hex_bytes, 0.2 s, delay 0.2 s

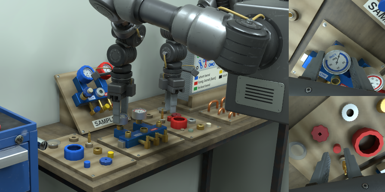R 117 547 1656, 1 100 0, 41 0 -91, 28. L -56 523 1475, 0 100 0, 36 0 93, 49. Base. Camera 595, 1 29 96, 100 -4 0

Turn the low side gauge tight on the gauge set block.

800800800800800800BEF7FF80080080B818D559F7800800800
